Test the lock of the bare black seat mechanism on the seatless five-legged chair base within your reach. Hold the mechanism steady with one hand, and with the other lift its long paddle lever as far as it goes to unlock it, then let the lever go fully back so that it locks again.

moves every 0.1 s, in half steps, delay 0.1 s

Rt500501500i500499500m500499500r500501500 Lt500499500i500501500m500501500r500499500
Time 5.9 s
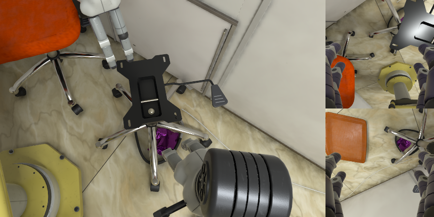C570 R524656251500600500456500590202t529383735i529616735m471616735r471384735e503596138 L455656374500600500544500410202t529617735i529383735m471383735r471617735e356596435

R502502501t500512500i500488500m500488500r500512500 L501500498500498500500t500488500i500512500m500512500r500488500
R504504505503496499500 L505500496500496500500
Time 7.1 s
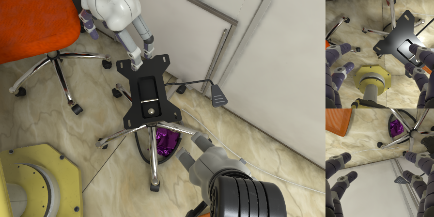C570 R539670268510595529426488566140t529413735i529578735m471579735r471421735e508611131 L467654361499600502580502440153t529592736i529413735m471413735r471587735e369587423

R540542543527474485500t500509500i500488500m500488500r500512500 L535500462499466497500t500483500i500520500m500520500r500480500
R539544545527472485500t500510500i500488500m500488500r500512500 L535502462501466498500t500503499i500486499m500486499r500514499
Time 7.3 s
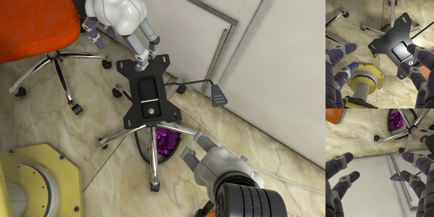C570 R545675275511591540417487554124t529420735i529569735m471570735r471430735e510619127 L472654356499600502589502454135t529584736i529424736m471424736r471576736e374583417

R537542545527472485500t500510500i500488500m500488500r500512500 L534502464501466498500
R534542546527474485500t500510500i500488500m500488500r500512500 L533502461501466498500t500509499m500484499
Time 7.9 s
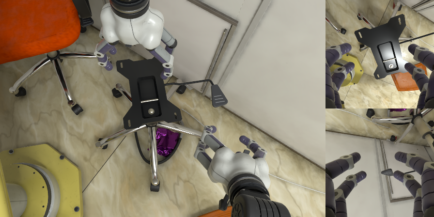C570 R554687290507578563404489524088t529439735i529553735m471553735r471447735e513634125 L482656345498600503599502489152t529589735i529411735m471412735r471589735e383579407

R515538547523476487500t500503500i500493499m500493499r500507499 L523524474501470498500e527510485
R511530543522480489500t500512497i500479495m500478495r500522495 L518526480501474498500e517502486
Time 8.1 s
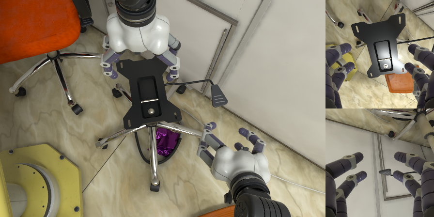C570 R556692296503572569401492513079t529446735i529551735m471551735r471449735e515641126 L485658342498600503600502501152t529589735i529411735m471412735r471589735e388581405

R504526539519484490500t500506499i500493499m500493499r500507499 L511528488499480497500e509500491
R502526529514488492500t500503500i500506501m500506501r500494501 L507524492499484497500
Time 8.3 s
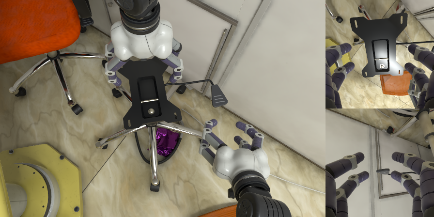C570 R556694301500567574400495505063t529451733i529539732m471540732r471460732e516646128 L487661340498600504599502511152t529589735i529411735m471412735r471589735e390581402

R500514521510492494500m500513503 L503516499499490497500
R499506513508496498500t500497501 L500508500498494499500
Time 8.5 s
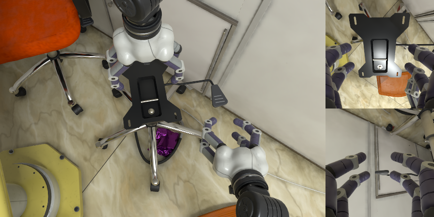C570 R556696304498564577400497500068t529452734i529545734m471545734r471455734e517651129 L488664339498600503599501517152t529589735i529411735m471412735r471589735e391581402

R499506506505498498500 L500506500
Rm500501500
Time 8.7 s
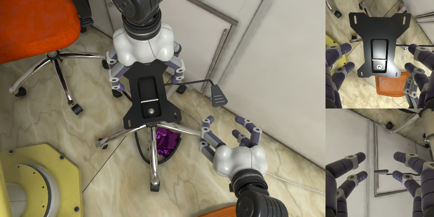C570 R556697305497562578400498498074t529450734i529550734m471550735r471450734e517653129 L488664339498600503598501519152t529589735i529411735m471412735r471589735e391582402

L500500500500500500500
hold
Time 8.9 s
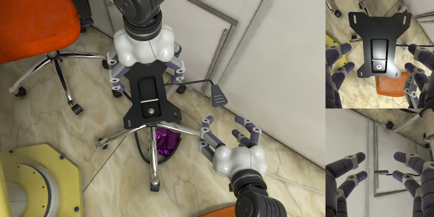C570 R556697305498562578400498498075t529450734i529550734m471550735r471450734e517654129 L488665339498600503598502518152t529589735i529411735m471412735r471589735e391582402

Rt500501500i500499500m500498500r500501500
R501514507t500512500i500488500m500488500r500512500 L500512500
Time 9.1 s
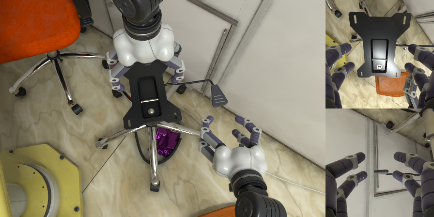C570 R556697305498562579400498498075t529450734i529550734m471550735r471450734e517653129 L488664339498600503598501519152t529589735i529411735m471412735r471589735e391582402

R499530518 L500526496
R497546539t500512500i500488500m500488500r500512500 L500548496
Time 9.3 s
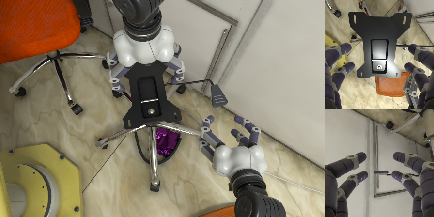C570 R556700307498562578400498498057t529459735i529542734m471542735r471458734e517655130 L488667339498600503598501519152t529589735i529411735m471412735r471589735e392582402

R495554563t500512500i500488500m500487500r500512500 L501566494501500498500
R494544577500502500500t500512500i500488500m500488500r500512500e520506563 L499570497
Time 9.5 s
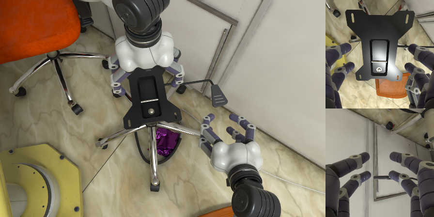C570 R556704311497562579400498498049t529463735i529538734m471538735r471462734e518656132 L488672339498600503598501519152t529589735i529411735m471412735r471589735e392583403

R493528574t500512500i500488500m500487500r500512500e517496564 L499560497t500497500i500501500r500499500e506516510
R495506559t500502500i500494500m500499500r500507500 L497544501t500491500i500510500m500510500r500490500e502510508
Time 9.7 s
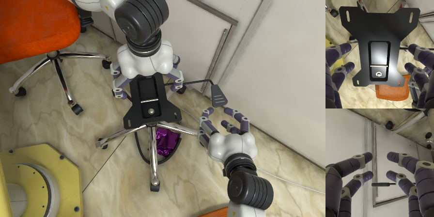C570 R555709320497562578400497498033t529472735i529530735m471529735r471470735e520658140 L488679338498600504598501519152t529589735i529411735m471412735r471589735e394586404

R496498537t500508497i500489496m500488496r500511496 L500526500t500492500
R501500519t500504500i500495500m500495500r500505500 L499516502t500497500i500505500m500504500r500496500
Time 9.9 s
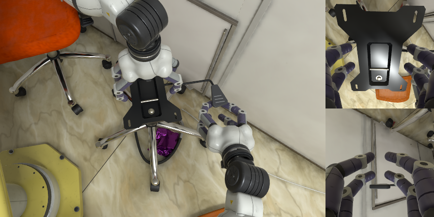C570 R554709326497562578400497498024t529475734i529524734m471526734r471476734e522657147 L488684338498600504598501519137t529581735i529418735m471419735r471581735e395587404

R501502507t500509497i500489496m500487496r500511496 Li500503500m500503500r500497500
R499498502t500516494i500477491m500476490r500523491 L500500500
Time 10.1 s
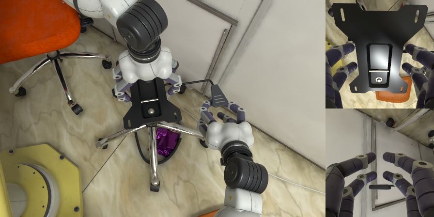C570 R554710327497562578400498499016t529479733i529520733m471520733r471480733e522657148 L488685338498600504598501519136t529581735i529420735m471419735r471581735e395588405

Rt500503499i500495499m500495498r500504499 Lt500498500i500503500m500504500r500496500
Rt500508498i500488496m500488496r500512496 Lt500489500i500512500m500511500r500488500
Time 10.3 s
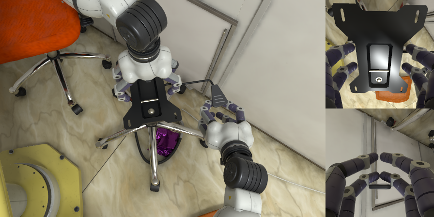C570 R554709327498562578400498499000t529487730i529509729m471510729r471489729e522657148 L488685338499600503598501519136t529582735i529421735m471421735r471579735e394588405

Rt500492504i500512506m500510505r500490505 L500500500t500488500m500511500
Lt500490500i500505500m500505500r500495500
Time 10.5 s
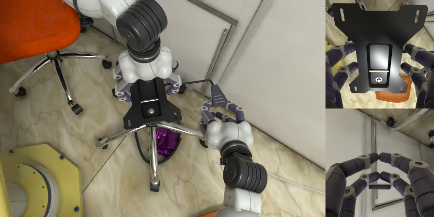C570 R554709327498562578400498499000t529487731i529509730m471510730r471489730e522656148 L488685338499600503598501519124t529576735i529426735m471425735r471573735e394588405

Rm500510504 Lt500503500i500505500m500504500r500496500
Lt500491499i500523498m500523498r500477498
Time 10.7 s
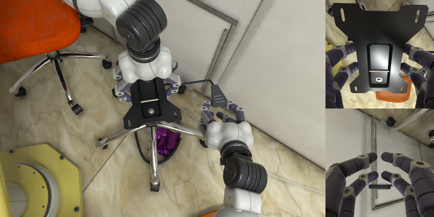C570 R554709327498562578400498499012t529480734i529518734m471518734r471481734e522656148 L488685338499600503598501519121t529573735i529426735m471426735r471573735e394588405

Lt500477498i500541495m500541495r500459494
Lt500470496i500549491m500549491r500451491
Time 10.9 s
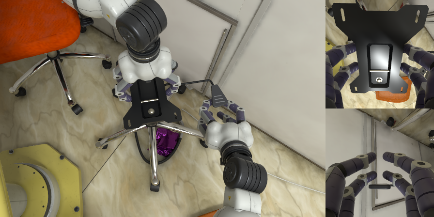C570 R554709327498562578400498499016t529479734i529521735m471520735r471480734e522656148 L488685338499600503598501519119t529573735i529428734m471428735r471572735e394588405

Li500547492m500547492r500451491
hold
Lt500472497
hold
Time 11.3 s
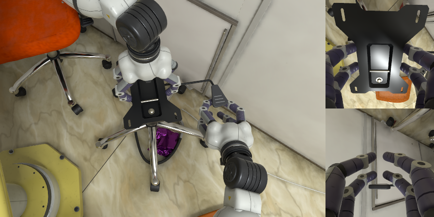C570 R554709327498562578400498499016t529479734i529521735m471521735r471479734e522656148 L488685338499600503598501519117t529572734i529429734m471429734r471571734e394588405

hold
R500494500
R500488500
R501476498
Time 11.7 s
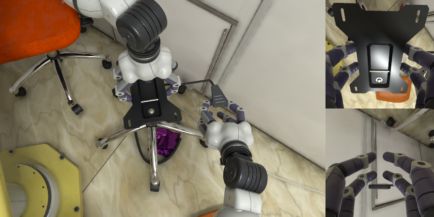C570 R554708327498562579400498499016t529479734i529521735m471521735r471479734e522656148 L488685338499600503598501519117t529572734i529429734m471429734r471571734e394588405

R501468498
R501462498
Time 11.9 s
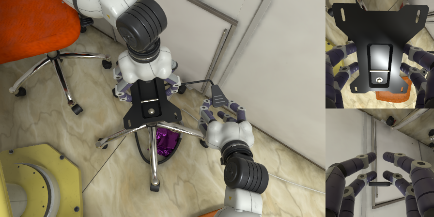C570 R554707327498562578400498499016t529479734i529521735m471521735r471479735e522656148 L488685338499600503598501519117t529571734i529429734m471429735r471571734e394588405

R500462500
R500466500
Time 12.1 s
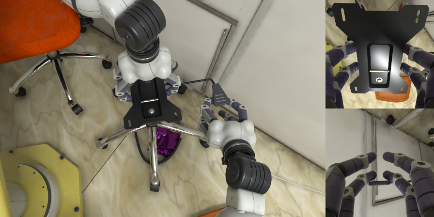C570 R554703327498562578400498499016t529479734i529521735m471521735r471478735e522654148 L488685338500600504598500519117t529571734i529429734m471429735r471571734e394588405

R500470500r500502499
R501474498m500498499
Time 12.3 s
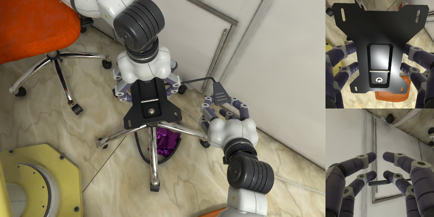C570 R554700327498562578400498499016t529479734i529521735m471522735r471478735e522652148 L488685338500600504598499519117t529571734i529429734m471429735r471571734e394588406

R501478498r500501500
R500482500m500497498
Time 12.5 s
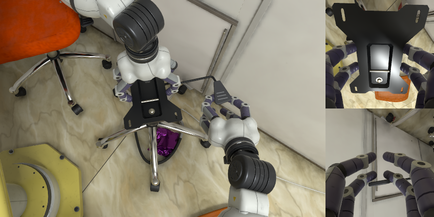C570 R554697326498563578400498499016t529479734i529521735m471523736r471479734e522651148 L488685338501600504598498519117t529571734i529429735m471429735r471571734e393587406

R500486500m500496498
hold
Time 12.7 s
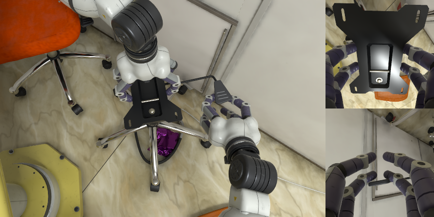C570 R554696327498563578400499499016t529479734i529521735m471523736r471479734e522651148 L488685338502600504598497519117t529571734i529429735m471429735r471571734e393587406

R501492498m500494497
hold
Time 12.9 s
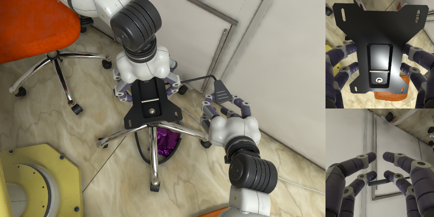C570 R554696327498563578400499499016t529479734i529521735m471524736r471479735e522650148 L488685338503600503598497519117t529571734i529429735m471429735r471571734e392587407

Rm500493497
Rm500493497
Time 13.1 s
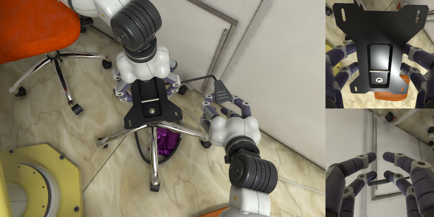C570 R554696327498563578400499499016t529479734i529521735m471524735r471479735e522650148 L488685338503600503598497518117t529571734i529429735m471429735r471571734e392587407

R500498500m500492497
R500506500
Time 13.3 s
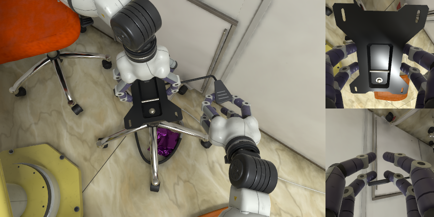C570 R554696327498563578400499499016t529479734i529521735m471524735r471479735e522650148 L488685338503600503598497519117t529571734i529429735m471429735r471571734e392587407

R500522500m500491497
R498540499m500492497
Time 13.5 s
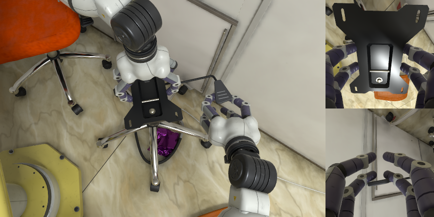C570 R554698327498562578400499499016t529479734i529521735m471522735r471479735e522652148 L488685338502600503598497519117t529572734i529429735m471429735r471571734e393587406

R498550499m500492497e500520496
R498546499
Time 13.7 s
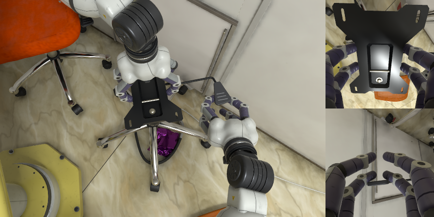C570 R554702327498562578400498499016t529479734i529521735m471519734r471478735e522653148 L488685338502600504598498519117t529572734i529429735m471429735r471571734e393587406

R498536499r500502499
R498528499m500499500
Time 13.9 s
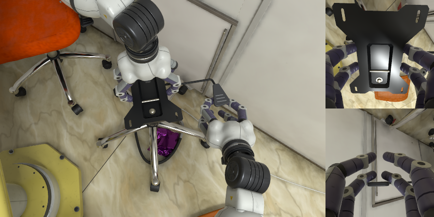C570 R554706327498562579400498499016t529479734i529521735m471516732r471479735e522655148 L488685338501600504598498519117t529572734i529429734m471429734r471571734e393588406

R500516500m500504502
R500506500m500505502
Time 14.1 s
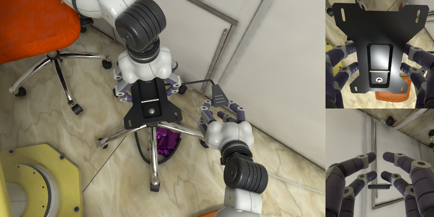C570 R554709327498562579400498499016t529479734i529521735m471515732r471480734e522656148 L488685338499600504598500519117t529572734i529429734m471429734r471571734e394588405

Rm500505502r500499500
hold
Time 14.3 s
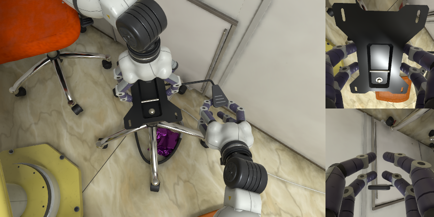C570 R554709327498562579400498499016t529479734i529521735m471519734r471480734e522657148 L488685338499600503598500519117t529572734i529429734m471429734r471571734e394588405

hold
R499500493 Lt500486499i500524498m500524498r500475498
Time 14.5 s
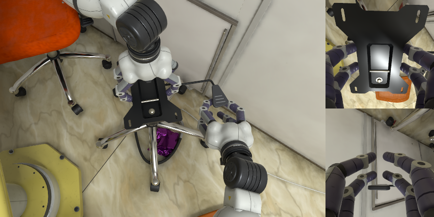C570 R554709327498562579400498499016t529479734i529521735m471520735r471479734e522657148 L488685338499600503598500519117t529572734i529429734m471429734r471571734e394588405

R502500485 Lt500501500i500500501m500500501r500500501
R502500471 Lt500502500i500498500m500498500r500502500
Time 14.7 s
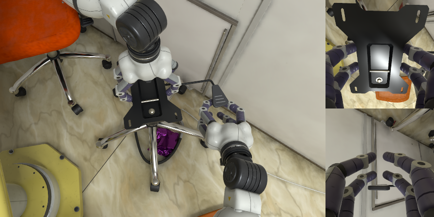C570 R554709326498562578400498499016t529479734i529521735m471520735r471479734e522657147 L488685338499600503598500519118t529572734i529429735m471428735r471572734e394588405

R502498460t500494500i500506500m500507500r500494500 Lt500504500i500496500m500496500r500504500
R501492444t500482500i500518500m500519500r500482500 Lt500509500i500490500m500490500r500509500
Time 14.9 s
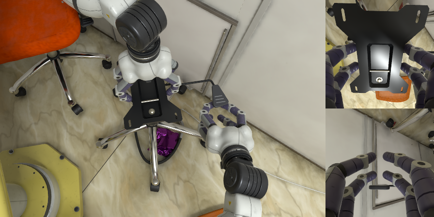C570 R554709323498562578400498499016t529479734i529521735m471520735r471479734e521657145 L488685338499600503598500519122t529574734i529427735m471426735r471574735e394588405

R500486429t500472500i500529500m500529500r500472500 L500496500t500518500i500483500m500483500r500518500
R499478419i500524500 L500488500t500513500i500486500m500487500r500514500
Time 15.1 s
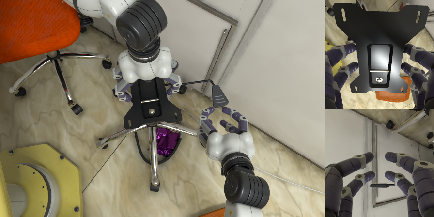C570 R554708316499562579400498500038t529468734i529531735m471531735r471469734e520657140 L488685339499600503598501519133t529580735i529421735m471421735r471579735e394588405

R495470422e476490432 L501474498t500506500i500493500r500507500
R493460425e476484436 L501450498t500499500
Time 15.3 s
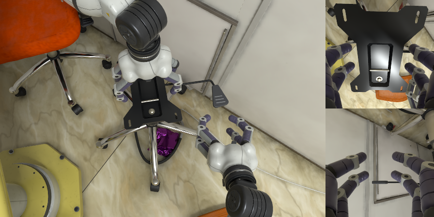C570 R554706308499562579400499500071t529451734i529548735m471548735r471452734e518657131 L488683338499600503598501519153t529590735i529411735m471412735r471590735e394588405

R492452427 L502426496r500499500
R490448431 L502412496
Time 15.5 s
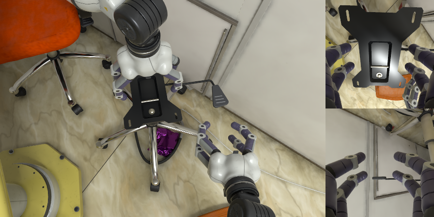C570 R554700298499561579400499500075t529450734i529550735m471550735r471450734e514654120 L488675338499600503598500519152t529589735i529411735m471411735r471589735e393585404

R489448437 L502408496e491466475
R490452449 L504408497e490464472
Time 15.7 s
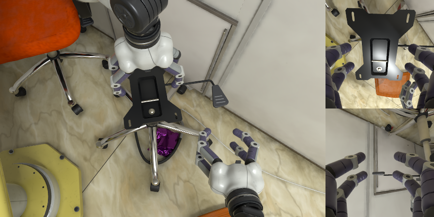C570 R553696292499561579400499500075t529450734i529550735m471550735r471450734e512654117 L488667338499600503598500519152t529589735i529411735m471411735r471589735e392584403

R490458460 L504414497e493468471
R494472474 L501436498
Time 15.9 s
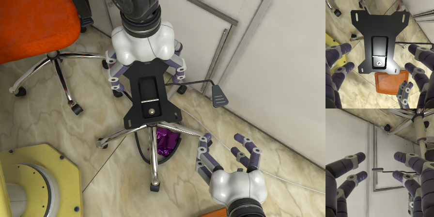C570 R552690286499562579400499500075t529450734i529550735m471550735r471450734e509651111 L488655338499600503598500519152t529589735i529411735m471411735r471589735e390578399

R496484486 L501460498
R498492495 L500482500
